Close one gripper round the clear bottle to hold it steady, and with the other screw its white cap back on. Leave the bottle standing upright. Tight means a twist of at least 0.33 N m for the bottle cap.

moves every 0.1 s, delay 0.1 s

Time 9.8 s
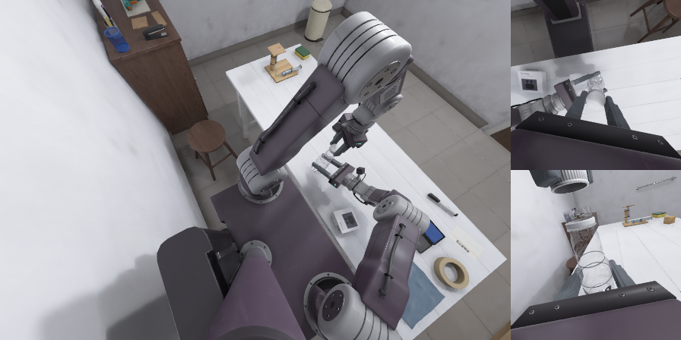C569 R576687338436526573575500566058e597615263 L581652333500600500490500599040e539542310

L499504499
L499505499500499500500
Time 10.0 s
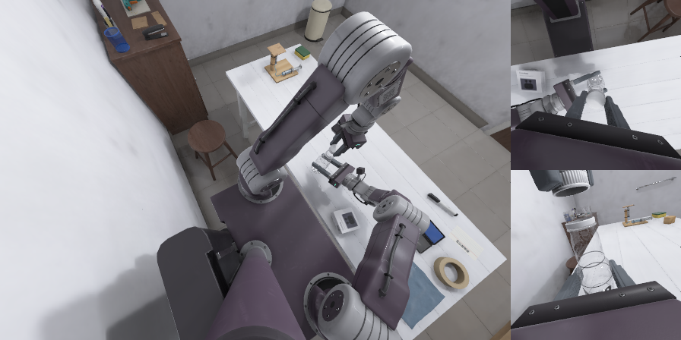C569 R576687338436526573575500566058e597615263 L581653333500600500490500599040e539542310

L499505499
L499505499
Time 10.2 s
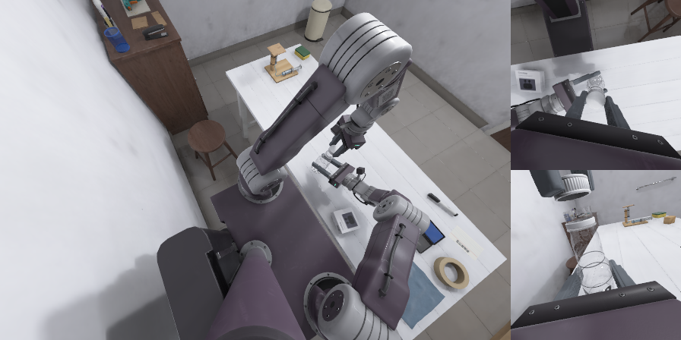C569 R576687338436526573575500566058e597615263 L581654333500600500489500599040e539542311

L500505499
L500505499
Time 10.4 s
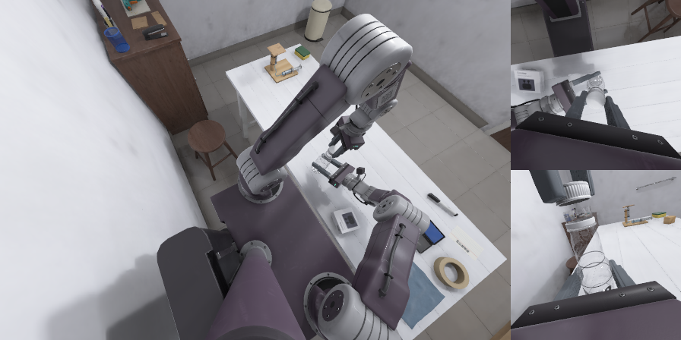C569 R576687338436526573575500566058e597615263 L581655333500600500489500599040e540543311

L500505499
L499505499
